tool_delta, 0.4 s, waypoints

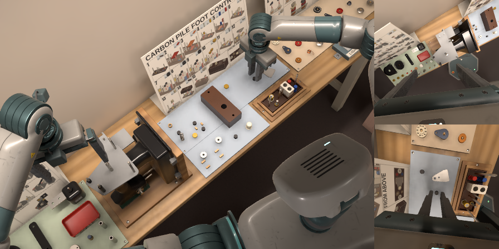R 140 1228 791, 0 100 0, 63 0 -78, 25. L -338 861 321, 0 100 0, 94 0 33, 128. Base. Camera 1260, -8 90 44, 100 9 0

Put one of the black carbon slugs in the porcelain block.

R500500516 L500500500500500500500 B500500500
